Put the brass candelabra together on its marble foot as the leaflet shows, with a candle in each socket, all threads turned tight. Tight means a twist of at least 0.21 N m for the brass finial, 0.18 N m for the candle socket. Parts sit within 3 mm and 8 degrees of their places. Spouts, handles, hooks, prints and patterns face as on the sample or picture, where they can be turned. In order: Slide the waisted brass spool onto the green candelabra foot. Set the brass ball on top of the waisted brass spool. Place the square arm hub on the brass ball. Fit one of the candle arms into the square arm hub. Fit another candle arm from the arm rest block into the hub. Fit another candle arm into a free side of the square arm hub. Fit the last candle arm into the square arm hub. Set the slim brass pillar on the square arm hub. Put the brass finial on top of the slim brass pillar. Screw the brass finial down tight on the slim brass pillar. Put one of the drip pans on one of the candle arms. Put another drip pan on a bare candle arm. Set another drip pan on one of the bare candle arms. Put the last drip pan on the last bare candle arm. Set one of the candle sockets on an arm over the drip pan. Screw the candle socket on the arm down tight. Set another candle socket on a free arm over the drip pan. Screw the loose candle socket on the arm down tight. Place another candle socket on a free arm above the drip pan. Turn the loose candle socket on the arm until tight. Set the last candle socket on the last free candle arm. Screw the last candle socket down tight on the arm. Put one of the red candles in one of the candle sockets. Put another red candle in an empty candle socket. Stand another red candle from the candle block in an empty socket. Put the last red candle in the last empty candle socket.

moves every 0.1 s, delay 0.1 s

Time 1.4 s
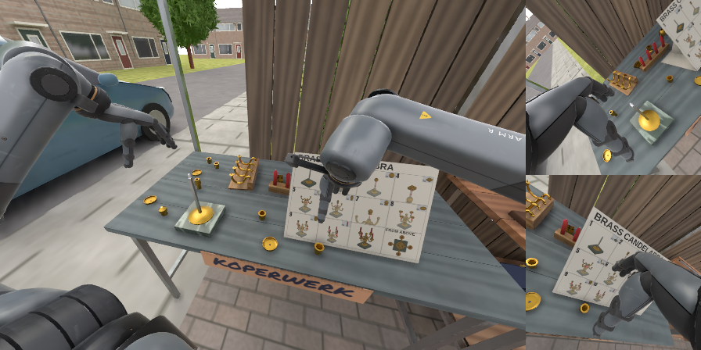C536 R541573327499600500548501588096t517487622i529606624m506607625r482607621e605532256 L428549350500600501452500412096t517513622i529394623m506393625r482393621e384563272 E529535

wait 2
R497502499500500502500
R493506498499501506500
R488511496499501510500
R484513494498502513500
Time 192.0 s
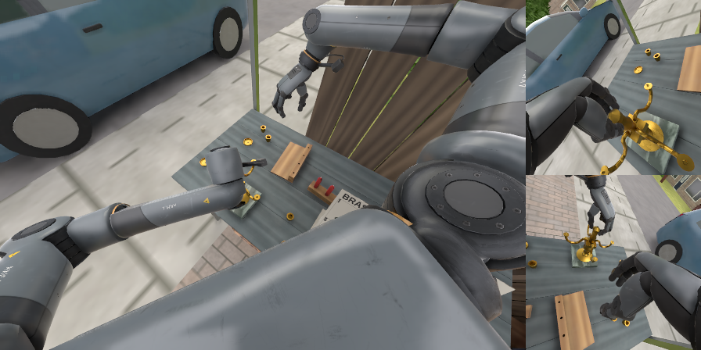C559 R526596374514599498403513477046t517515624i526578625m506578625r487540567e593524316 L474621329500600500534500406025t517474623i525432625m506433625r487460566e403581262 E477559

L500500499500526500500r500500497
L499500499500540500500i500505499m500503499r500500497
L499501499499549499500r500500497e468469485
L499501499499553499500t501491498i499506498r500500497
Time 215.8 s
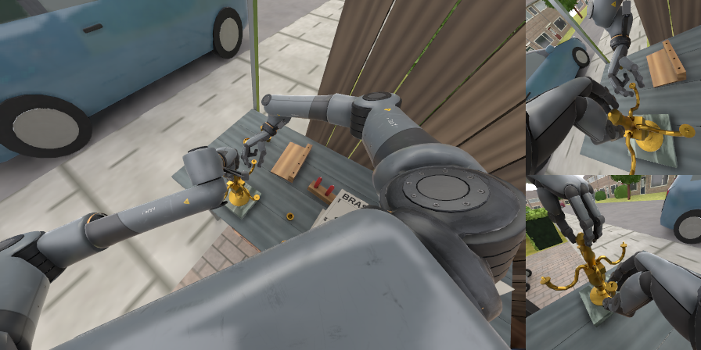C559 R492642349500570429400499500023t517527624i525566624m506567624r487540566e564564329 L474622329500600501491501400033t517478623i526428625m506428625r487460567e396580255 E477559

hold
Rt500502500i500499500m500499500
Rt500506500i500496500m500496500
hold
Rt500505500i500496500m500496500
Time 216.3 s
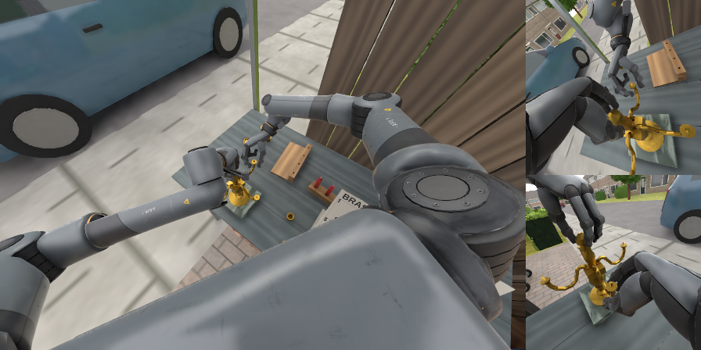C559 R492642349500570429400499500020t517529624i525565624m506565624r487540566e565564329 L474622329500600501491501400033t517478623i526428625m506428625r487460567e396580255 E477559

Rt500505500i500496500m500496500
Rt500505500i500496500m500496500
Rt500505500i500496500m500496500
Rt500500499i500495500m500501500
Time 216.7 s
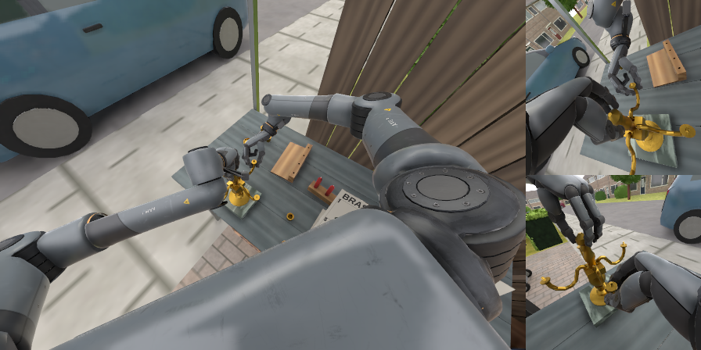C559 R492642349500570429400499500009t517535624i525560625m506560624r487540566e565564329 L474622329500600501491501400033t517478623i526428625m506428625r487460567e396580255 E477559

Rt500500499i500495500m500501500
Ri500495500
Rt500503499i500499499m500499499
Rt501509498i500498499m500496499r500500499
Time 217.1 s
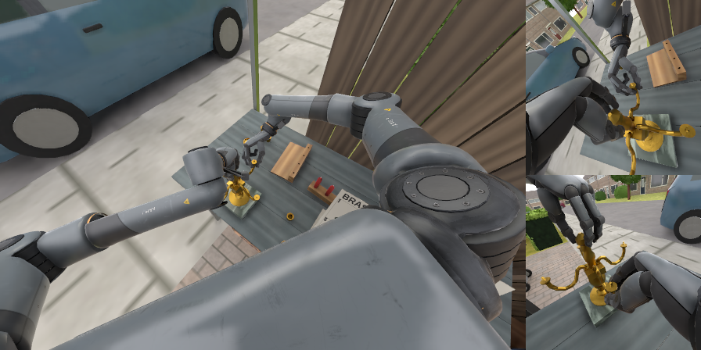C559 R492642349500570429400499500007t517534623i524556625m506561624r487540566e565564329 L474622329500600501491501400033t517478623i526428625m506428625r487460567e396580255 E477559

Rt501514496i500496498m500494498r500500497
Rt501514496i500495498
Rt501512496r500500497
Rm500494497r500500497
Rr500500497
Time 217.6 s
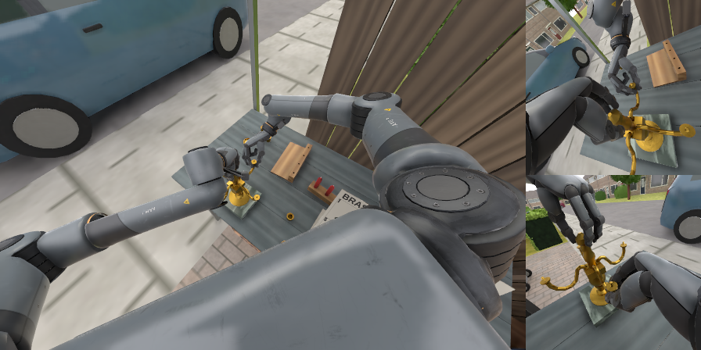C559 R492642349500570429400499500004t517537623i524555624m506560624r487540563e565564329 L474622329500600501491501400033t517478623i526428625m506428625r487460567e396580255 E477559

Rr500500497
hold
Rm500494498r500501497
R499500501500498501500
R497500502500496500500
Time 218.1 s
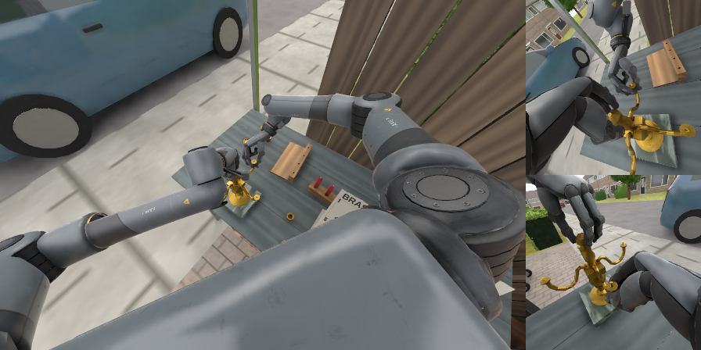C559 R492642349500570429400499500003t517537623i524555624m506560624r487541558e565564329 L474622329500600501491501400033t517478623i526428625m506428625r487460567e396580255 E477559

R495499503500495500500r500501499
R495499503500494500500
R497500502
hold
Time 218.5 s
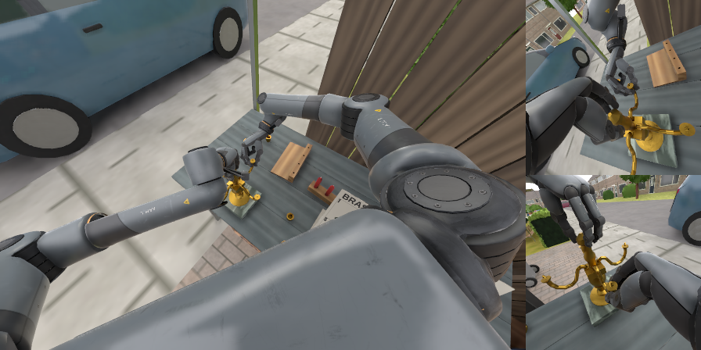C559 R491642350505570429400499492003t517537623i524555624m506559624r487542557e559565329 L474622329500600501491501400033t517478623i526428625m506428625r487460567e396580255 E477559

hold
Lt500496501i499506500m500505500
Li499507500
Lt500495500i499507499m500505500
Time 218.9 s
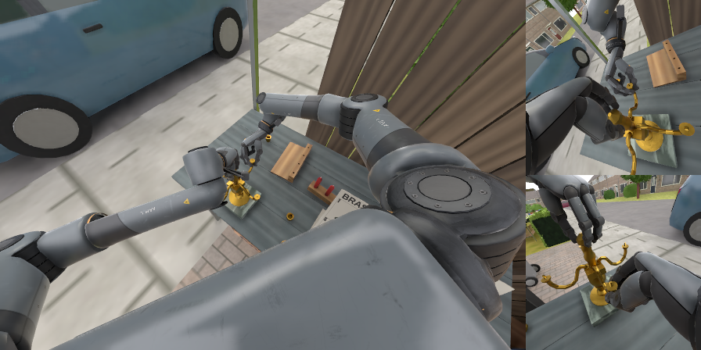C559 R491642351505570429400499492003t517537623i524555624m506559624r487542557e558565330 L474622329500600501491501400029t517476624i525431625m506431625r487460567e396580255 E477559

Lt500494499i500502499m500500499
Lt500497499i500504499m500501499
Lt500494499i499506499m500503499r500500499
Lt501491498i499508499m500506499r500500497
Lt501489497i499509498m500507498
L499500499500505500500m500506498r500500497
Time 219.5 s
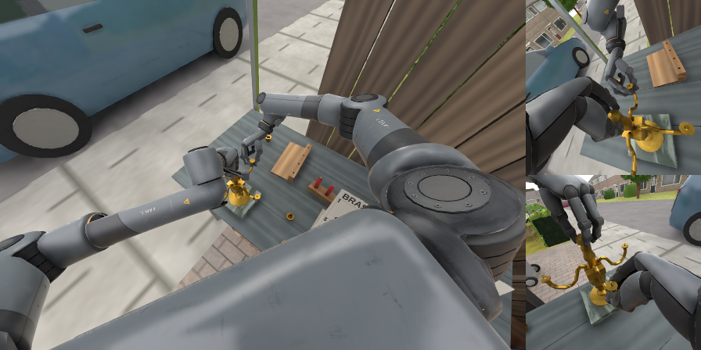C559 R491642351505570429400499492003t517537623i524555624m506560624r487542557e558565330 L474622329500600501491501400024t517473624i525433625m506433625r487460566e396580255 E477559

L499500499499521500500m500505498r500500497
L499500499499536500500r500500497
L499501499500547500500r500500497e479461502
L498501499500552500500
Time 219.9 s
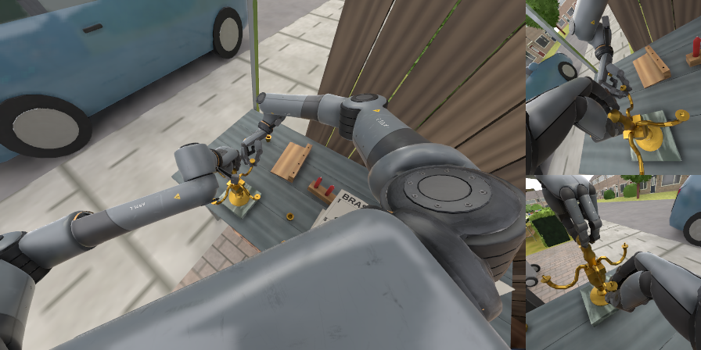C559 R491642350505570429400499492003t517537623i524555624m506560624r487542557e558565330 L474622329500600500464500407023t517473623i525434625m506433624r487460562e392575254 E477559

L498501499499550500500r500499497
L498501499499546500500e501467519
L498501500499543500500
L499500499500540499500t498491498r500499498
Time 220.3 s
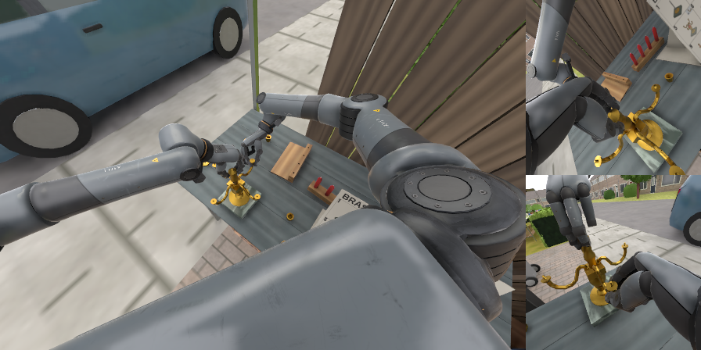C559 R490642350505570429400499492003t517537623i524555624m506560624r487542557e558565330 L474622329499600501411500454023t519472623i525433625m506433624r487459558e388558260 E477559

L499500499500526499500
hold
Rm500493497r500501499 L499500500499502500500
hold
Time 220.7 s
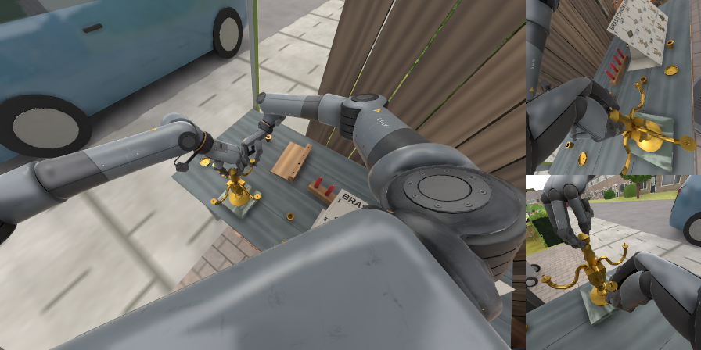C559 R491641351505570429400499492003t517537623i524555624m506560624r487542557e558565330 L474622329500600501401500490022t519472623i525434625m506433624r487458557e391556265 E477559

Lt496491498r500499500
Lt496489497i499508498m500507498
Lt497479493i499513496m500511496r500500501
Lt499470489i499518494m500516494
hold
Lt499470489
Lt499471488r500500499
hold
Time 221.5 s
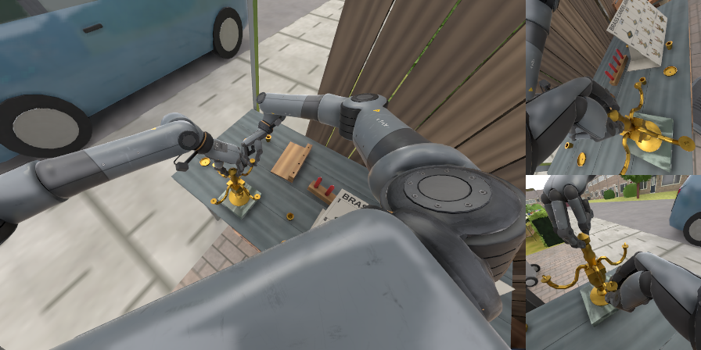C559 R491641351505570429400499492003t517537623i524555624m506559624r486543556e558565330 L474622329500600500401500490021t518471623i525435625m506433624r487458557e392556265 E477559

L500500501500502500500
L499500502500510500500
L499500502500520500500
L500500502501528500500
L500500502500533500500
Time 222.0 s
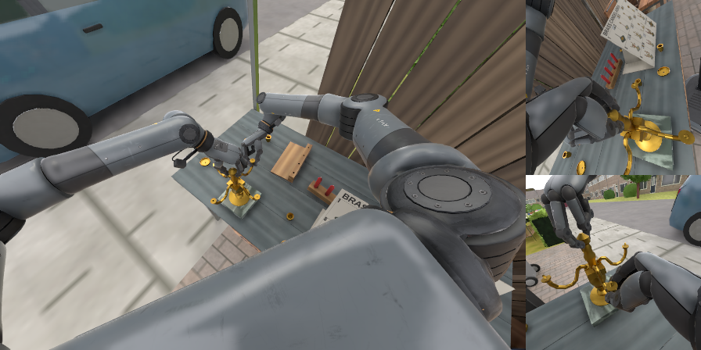C559 R491641351505570429400499492003t517537623i524555624m506559624r486543556e558565330 L474622329501600500400501504020t519471623i525435625m506433624r486458556e394557267 E477559

L500500502500532500500t496471488i499518493
L500499501500528500500
L500499501500518500500
Lt494471489
